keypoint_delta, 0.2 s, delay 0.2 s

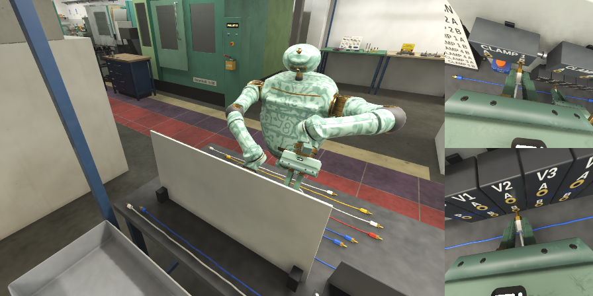R 43 634 612, -38 77 -51, -79 1 61, 15. L 197 462 494, -38 77 -52, -80 0 60, 15. Base. Camera 701, -1 52 86, 100 1 0

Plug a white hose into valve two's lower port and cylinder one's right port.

R494499491489500509512500491 L493500490513499492489499509 B500500500
